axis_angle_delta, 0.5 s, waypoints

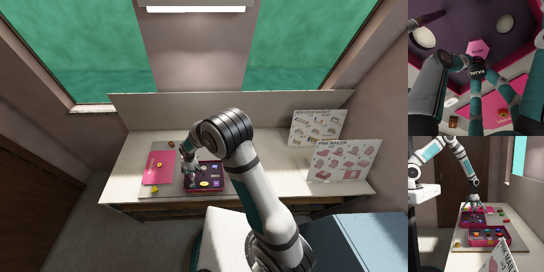R 407 370 99, 1 0 -100, -13 99 0, 25, tips 0 -21 147, 106 -35 134, 13 17 147, -12 16 147, -107 -35 134. Base. Camera 19 205 920, 64 13 -76, 20 -98 0

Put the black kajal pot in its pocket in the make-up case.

position: -6.8 -2.1 -0.2; rotation: -0.37 0.93 0.01 0.7; gripper: 1.1; thumb: 0.0 0.3 -0.1; index: -0.3 0.1 0.2; middle: -0.2 -0.3 -0.2; ring: 0.1 -0.1 0.0; little: 0.4 0.1 0.2
base: 0.0 0.0 0.0
